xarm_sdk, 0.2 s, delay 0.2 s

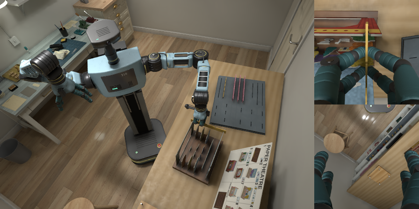R 367 -185 570, 0 0 -100, 0 100 0, 112, tips 19 -66 131, 19 66 131, -19 66 131, -19 -66 131. L 452 388 214, 5 2 -100, -72 69 -2, 0, tips 19 6 130, 19 -7 131, -19 -7 130, -19 7 131. Base. Camera 968 117 1162, -61 5 -79, 25 96 -13
right.set_servo_cartesian([367.0, -184.8, 569.9, 179.9, -0.1, -180.0])
right.set_gripper_position(850)
right.move_thumb(18.6, -65.9, 131.2)
right.move_index(18.6, 65.7, 131.2)
right.move_middle(-18.6, 65.7, 131.2)
right.move_ring(-18.6, -65.7, 131.2)
left.set_servo_cartesian([451.8, 388.1, 214.1, -178.9, 2.7, -133.7])
left.set_gripper_position(0)
left.move_thumb(18.6, 6.5, 130.4)
left.move_index(18.6, -6.7, 130.7)
left.move_middle(-18.6, -6.7, 130.3)
left.move_ring(-18.6, 6.6, 130.6)
base.move(0.0, 0.0, 0.0)

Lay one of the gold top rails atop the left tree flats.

right.set_servo_cartesian([367.0, -184.8, 569.9, 180.0, 0.0, -180.0])
left.set_servo_cartesian([452.3, 387.9, 209.4, -178.7, 0.4, -133.7])
left.move_thumb(18.6, -7.2, 123.6)
left.move_index(18.6, 14.9, 118.6)
left.move_middle(-18.6, 13.9, 119.3)
left.move_ring(-18.6, -14.1, 118.6)
base.move(-0.1, 0.2, 0.0)
